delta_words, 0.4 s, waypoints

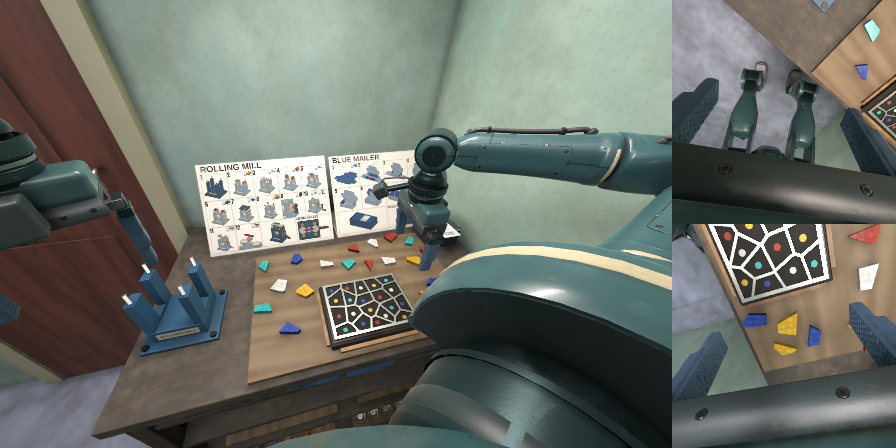R 166 322 378, -1 100 1, -18 -1 98, 110. L -286 197 174, 0 100 0, 75 0 66, 110. Base. Head -41 35. Camera 533, 0 57 82, 100 0 0

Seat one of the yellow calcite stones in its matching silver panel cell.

R right 3 down 28 near 4 cw 13 close 40 L right 0 B500500500
